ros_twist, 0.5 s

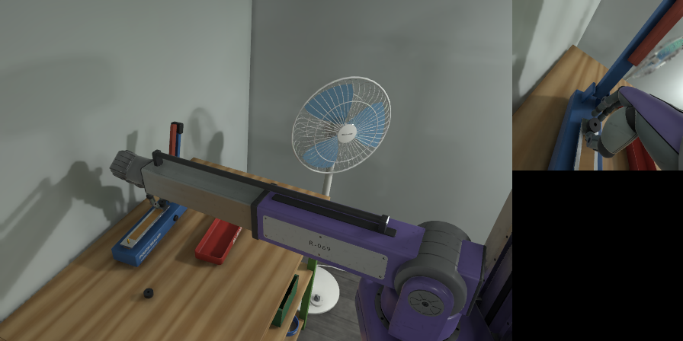R 715 -453 82, 0 0 -100, -61 -79 0, 29, tips 15 26 121, 24 69 123, 6 69 123, -8 31 78, -18 32 70. Base. Camera 385 493 860, 3 -83 -56, -100 -6 4

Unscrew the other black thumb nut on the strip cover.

twist: {linear: {x: 0.001, y: 0.000, z: -0.001}, angular: {x: 0.01, y: -0.01, z: 0.23}}
gripper: {position: 0.020}
thumb: {thumb_x: 0.001, thumb_y: 0.002, thumb_z: 0.000}
index: {index_x: 0.000, index_y: -0.010, index_z: 0.000}
middle: {middle_x: 0.000, middle_y: -0.015, middle_z: 0.000}
ring: {ring_x: 0.000, ring_y: 0.000, ring_z: 0.000}
little: {little_x: 0.000, little_y: 0.000, little_z: 0.000}
cmd_vel: {linear: {x: 0.000, y: 0.000}, angular: {z: 0.000}}
